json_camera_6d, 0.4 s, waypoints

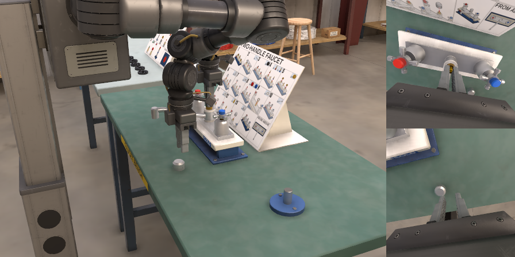R -30 50 1217, 2 91 42, 37 38 -85, 24. L 53 -86 1402, 3 91 42, 36 38 -85, 7. Base. Camera 1505, -2 -91 -42
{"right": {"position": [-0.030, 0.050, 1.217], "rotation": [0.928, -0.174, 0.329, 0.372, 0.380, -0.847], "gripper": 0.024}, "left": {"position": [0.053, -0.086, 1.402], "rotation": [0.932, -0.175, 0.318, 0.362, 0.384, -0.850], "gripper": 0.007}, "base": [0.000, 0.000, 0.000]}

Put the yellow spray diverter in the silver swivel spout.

{"right": {"position": [-0.031, 0.050, 1.219], "rotation": [0.915, -0.187, 0.359, 0.404, 0.373, -0.835], "gripper": 0.024}, "left": {"position": [0.053, -0.089, 1.402], "rotation": [0.933, -0.174, 0.316, 0.359, 0.381, -0.852], "gripper": 0.022}, "base": [0.000, 0.000, -0.001]}
